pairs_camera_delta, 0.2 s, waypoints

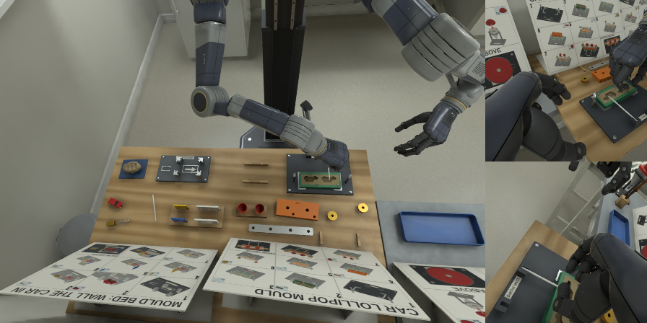R 271 -6 806, 11 38 92, 99 3 -13, 6, tips 18 32 106, 18 63 108, 6 43 74, -10 40 66, -22 39 60. L 461 -66 744, -51 35 79, 29 -79 54, 66, tips 15 -7 124, 24 -87 125, 6 -87 125, -10 -40 66, -21 -39 59. Base. Camera 1647, -10 -46 -88

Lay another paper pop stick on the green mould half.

R: position x=-53 y=+5 z=-10 rotation rx=+1.9 ry=+6.4 rz=+12.1 grip=-1 thumb thumb_x=+0 thumb_y=+0 thumb_z=+1 index index_x=+1 index_y=-1 index_z=+0 middle middle_x=+0 middle_y=+0 middle_z=+0 ring ring_x=+0 ring_y=+0 ring_z=+0 little little_x=+0 little_y=+0 little_z=+0 | L: position x=-1 y=+0 z=+0 rotation rx=+0.0 ry=+0.1 rz=+0.0 grip=+1 thumb thumb_x=+0 thumb_y=+0 thumb_z=+0 middle middle_x=+0 middle_y=+0 middle_z=+0 ring ring_x=+0 ring_y=+0 ring_z=+0 little little_x=+0 little_y=+0 little_z=+0 | base forward=+0 left=+0 turn_left=+0.0
